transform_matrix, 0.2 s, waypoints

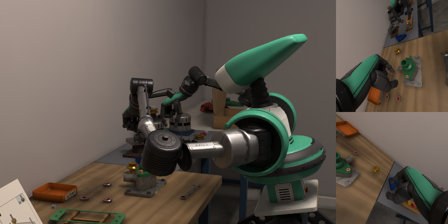R 465 -214 205, -1 1 -100, 100 1 -1, 14, tips 15 26 124, 15 67 125, 6 44 74, -10 40 66, -21 39 60. L 486 76 206, 1 0 -100, -54 84 0, 14, tips 15 -26 124, 15 -67 125, 6 -44 74, -10 -40 66, -21 -39 60. Base. Camera -102 1554 575, 31 -94 -17, -95 -31 1
right matrix: -0.008 1.000 -0.009 0.465 1.000 0.008 0.008 -0.214 0.009 -0.009 -1.000 0.205; gripper: 0.014; thumb: 0.015 0.026 0.124; index: 0.015 0.067 0.125; middle: 0.006 0.044 0.074; ring: -0.010 0.040 0.066; little: -0.021 0.039 0.060
left matrix: -0.841 -0.540 0.011 0.486 -0.540 0.841 0.002 0.076 -0.011 -0.005 -1.000 0.206; gripper: 0.014; thumb: 0.015 -0.026 0.124; index: 0.015 -0.067 0.125; middle: 0.006 -0.044 0.074; ring: -0.010 -0.040 0.066; little: -0.021 -0.039 0.060
base: 0.000 0.000 0.000

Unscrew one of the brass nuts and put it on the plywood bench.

right matrix: -0.008 1.000 -0.009 0.465 1.000 0.008 0.008 -0.214 0.008 -0.009 -1.000 0.205; middle: 0.006 0.043 0.073
left matrix: -0.846 -0.533 0.011 0.486 -0.533 0.846 0.002 0.069 -0.010 -0.005 -1.000 0.166; index: 0.015 -0.067 0.126; middle: 0.006 -0.043 0.073
